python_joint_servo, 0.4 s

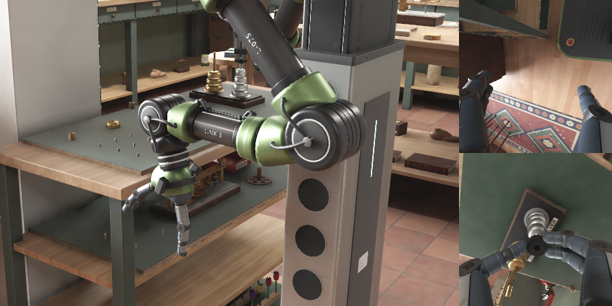R joints 42 39 78 -12 -78 -163, 551 -677 148, 0 -1 -100, -49 87 0, 20, tips 0 -19 129, 12 18 130, -12 19 130. L joints -3 -51 143 0 -108 0, 176 215 -8, 39 -2 -92, -92 5 -39, 126, tips 0 75 145, 12 -74 147, -12 -74 147. Torso joints 577. Base. Camera -634 1198 565, 52 -80 -31, -83 -55 3
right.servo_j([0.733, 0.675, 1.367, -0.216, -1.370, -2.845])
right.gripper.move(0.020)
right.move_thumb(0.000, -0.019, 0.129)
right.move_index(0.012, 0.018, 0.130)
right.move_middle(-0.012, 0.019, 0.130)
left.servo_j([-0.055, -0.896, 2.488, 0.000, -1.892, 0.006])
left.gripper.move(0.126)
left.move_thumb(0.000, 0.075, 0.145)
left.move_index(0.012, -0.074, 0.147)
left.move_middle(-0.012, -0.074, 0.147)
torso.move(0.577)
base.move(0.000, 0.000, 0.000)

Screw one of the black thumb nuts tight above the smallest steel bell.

right.servo_j([0.733, 0.665, 1.352, -0.217, -1.346, -2.839])
right.gripper.move(0.005)
right.move_thumb(0.000, -0.015, 0.128)
right.move_index(0.012, 0.015, 0.129)
right.move_middle(-0.012, 0.017, 0.129)
